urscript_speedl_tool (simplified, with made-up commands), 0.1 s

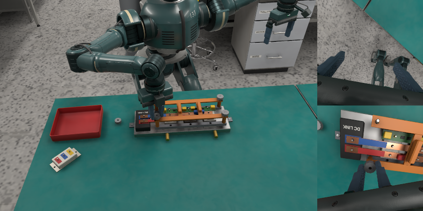R -36 684 713, 0 100 0, 91 0 40, 24. L 479 583 1060, -1 100 0, -88 -1 -47, 110. Base. Camera 780, -3 67 74, 100 4 0

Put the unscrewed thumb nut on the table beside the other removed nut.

right: speedl(in_tool([-0.003, 0.002, -0.001, 0.01, -0.01, -0.38]), a=5)
right: rq_move(212)
left: speedl(in_tool([0.000, 0.000, 0.000, 0.00, 0.00, 0.00]), a=5)
left: rq_move(0)
set_base([0.000, 0.000, 0.00])
